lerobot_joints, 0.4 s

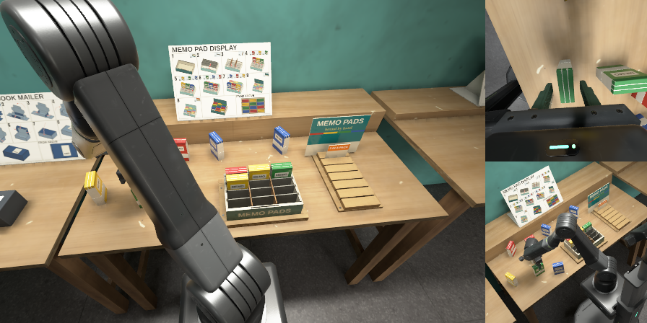R joints -44 37 94 0 49 -43, 437 270 109, 0 0 -100, 100 -6 0, 54. Torso joints 473. Base. Head -6 44. Camera -87 -7 698, 71 -8 -70, -11 -99 0
{"j1.pos": -43.6, "j2.pos": 36.9, "j3.pos": 94.0, "j4.pos": -0.1, "j5.pos": 49.0, "j6.pos": -42.6, "grip.pos": 49, "t1.pos": 472.9, "forward.pos": 0.0, "left.pos": 0.0, "turn_left.pos": 0.0, "pan.pos": -6.3, "tilt.pos": 44.2}

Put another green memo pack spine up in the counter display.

{"j1.pos": -43.6, "j2.pos": 37.3, "j3.pos": 94.1, "j4.pos": -0.2, "j5.pos": 48.5, "j6.pos": -42.6, "grip.pos": 22, "t1.pos": 472.9, "forward.pos": -0.1, "left.pos": -0.1, "turn_left.pos": 0.0, "pan.pos": -6.2, "tilt.pos": 44.2}
